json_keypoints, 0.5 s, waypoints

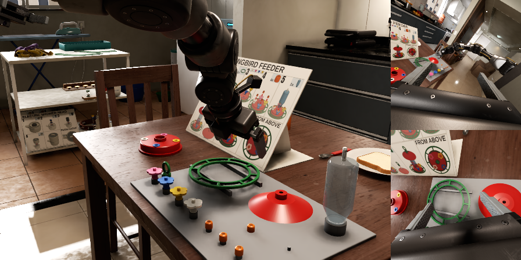R 651 -450 123, 59 13 -80, 4 -99 -14, 110. L 444 97 411, 11 -99 -7, -92 -13 36, 110. Base. Camera -30 -921 422, 71 63 -31, 67 -75 0
{"right": {"points": [580.4, -465.4, 218.3, 649.0, -385.3, 131.6, 653.8, -514.1, 114.0]}, "left": {"points": [430.2, 216.2, 419.8, 383.6, 88.8, 434.8, 503.7, 105.8, 388.1]}, "base": [0.0, 0.0, 0.000]}

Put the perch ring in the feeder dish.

{"right": {"points": [592.7, -471.1, 212.8, 658.1, -399.4, 116.8, 669.6, -528.9, 115.9]}, "left": {"points": [429.9, 216.2, 419.8, 383.3, 88.8, 434.8, 503.4, 105.7, 388.1]}}
